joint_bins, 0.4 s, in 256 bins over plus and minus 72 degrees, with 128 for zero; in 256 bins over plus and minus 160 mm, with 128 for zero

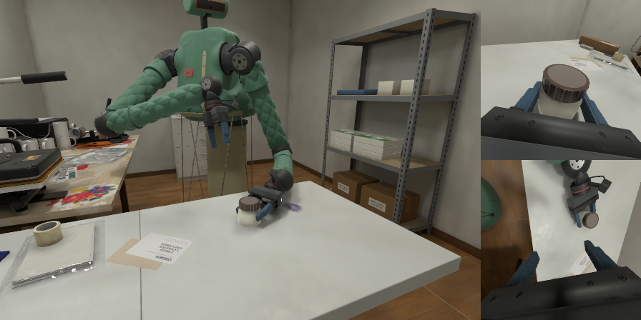R joints 57 -1 -82 111 -135 96 130, 484 335 958, 21 27 -94, 43 84 34, 88. L joints -21 15 24 111 -102 34 -59, 591 501 762, 95 -22 -24, -23 -97 0, 70. Torso joints 750. Camera 1238 801 1134, -86 -44 -26, -45 89 -2

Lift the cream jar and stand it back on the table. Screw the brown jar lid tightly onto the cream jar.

128 128 128 128 128 128 128 203 128 128 128 128 128 128 128 222 128
